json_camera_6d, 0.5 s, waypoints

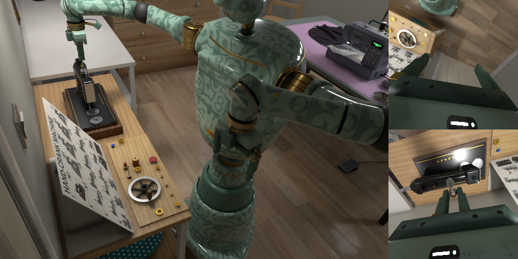R -488 -318 1305, -8 78 62, 45 58 -68, 20. L 101 84 791, -7 77 63, 64 52 -57, 110. Base. Camera 940, 7 -77 -63
{"right": {"position": [-0.488, -0.318, 1.305], "rotation": [0.888, -0.226, 0.399, 0.452, 0.580, -0.677], "gripper": 0.020}, "left": {"position": [0.101, 0.084, 0.791], "rotation": [0.768, -0.358, 0.530, 0.636, 0.523, -0.567], "gripper": 0.110}, "base": [0.000, 0.000, 0.000]}

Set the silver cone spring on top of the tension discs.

{"right": {"position": [-0.494, -0.310, 1.318], "rotation": [0.890, -0.220, 0.400, 0.449, 0.584, -0.677], "gripper": 0.018}, "left": {"position": [0.101, 0.084, 0.791], "rotation": [0.768, -0.359, 0.530, 0.636, 0.523, -0.568], "gripper": 0.110}, "base": [0.000, 0.000, 0.000]}
